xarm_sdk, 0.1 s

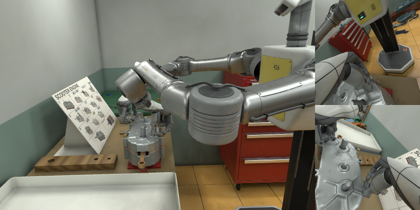R 683 -73 895, -1 -1 -100, 65 76 -2, 0, tips 18 40 122, 19 63 123, 7 47 74, -11 45 66. L 551 74 894, 1 0 -100, 80 60 0, 0, tips 18 -39 122, 19 -63 123, 7 -47 74, -10 -44 66. Base. Camera 546 822 1243, 2 -96 -30, -100 -1 -4
right.set_servo_cartesian([683.3, -73.3, 894.8, -178.9, 0.0, 139.6])
right.set_gripper_position(0)
right.move_thumb(17.9, 39.8, 122.4)
right.move_index(19.3, 62.8, 123.2)
right.move_middle(7.0, 46.9, 73.7)
right.move_ring(-11.0, 44.8, 65.9)
left.set_servo_cartesian([551.2, 74.3, 894.3, 179.8, 0.4, 127.2])
left.set_gripper_position(0)
left.move_thumb(17.8, -39.1, 121.9)
left.move_index(18.8, -62.7, 123.1)
left.move_middle(6.6, -46.9, 74.2)
left.move_ring(-10.5, -44.4, 66.1)
base.move(0.0, 0.0, 0.0)

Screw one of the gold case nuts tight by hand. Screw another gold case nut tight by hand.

right.set_servo_cartesian([682.7, -71.9, 892.7, -179.7, 0.1, 110.2])
right.move_thumb(17.9, 41.3, 121.9)
right.move_index(19.5, 60.0, 122.1)
right.move_middle(6.9, 46.8, 74.1)
right.move_ring(-11.0, 44.3, 66.5)
left.set_servo_cartesian([550.6, 72.4, 893.5, 179.8, -0.1, 108.8])
left.set_gripper_position(5)
left.move_thumb(17.8, -38.3, 121.9)
left.move_index(18.9, -63.7, 123.3)
left.move_middle(6.5, -46.9, 74.7)
left.move_ring(-10.5, -43.9, 66.4)
base.move(0.1, -0.1, 0.0)
